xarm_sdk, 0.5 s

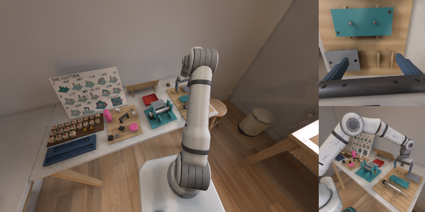R 667 -196 85, 0 1 -100, -23 97 1, 110. Base. Camera 1 135 657, 65 -13 -75, -19 -98 0
arm.set_servo_cartesian([667.2, -196.3, 84.8, 179.5, -0.1, -166.5])
arm.set_gripper_position(849)
base.move(0.0, 0.0, 0.0)

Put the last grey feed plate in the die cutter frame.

arm.set_servo_cartesian([714.0, -277.9, 63.6, 179.8, 0.0, -166.6])
